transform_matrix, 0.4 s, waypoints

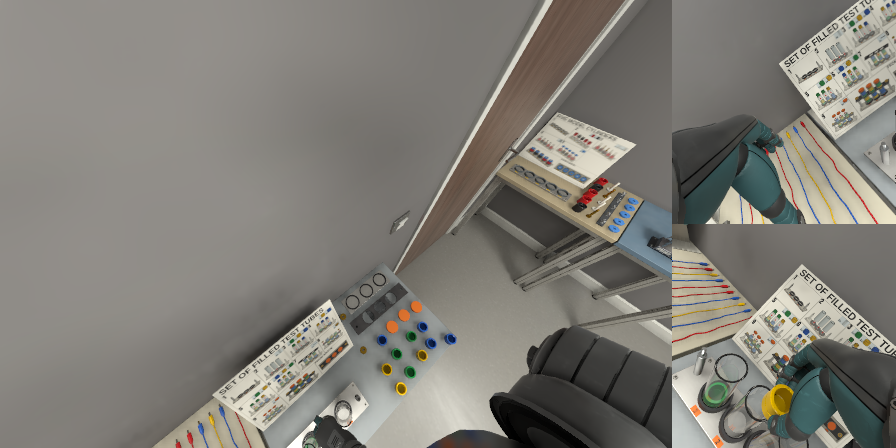R 115 56 175, 0 -1 -100, 94 33 0, 33, tips 15 22 124, 24 70 125, 7 70 125, -10 43 55. L 82 368 243, 0 0 -100, -100 2 0, 96, tips 15 12 123, 21 -106 124, 4 -106 125, -13 -107 122. Base. Camera 217 -43 1057, 45 -34 -83, -60 -80 0
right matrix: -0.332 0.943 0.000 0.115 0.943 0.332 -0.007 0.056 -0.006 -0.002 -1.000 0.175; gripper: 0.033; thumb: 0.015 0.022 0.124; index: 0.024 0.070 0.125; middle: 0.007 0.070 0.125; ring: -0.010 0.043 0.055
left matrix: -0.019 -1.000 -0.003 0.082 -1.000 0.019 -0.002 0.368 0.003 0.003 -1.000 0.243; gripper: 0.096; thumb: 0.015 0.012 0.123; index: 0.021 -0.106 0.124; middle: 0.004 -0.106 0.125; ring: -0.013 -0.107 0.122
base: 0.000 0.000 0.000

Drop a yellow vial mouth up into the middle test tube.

right matrix: -0.335 0.942 -0.002 0.112 0.942 0.335 0.000 0.072 0.001 -0.002 -1.000 0.173; gripper: 0.019; thumb: 0.016 0.034 0.122; index: 0.023 0.062 0.124; middle: 0.006 0.064 0.123; ring: -0.010 0.042 0.056
left matrix: -0.019 -1.000 0.007 0.082 -1.000 0.019 -0.002 0.367 0.002 -0.007 -1.000 0.243
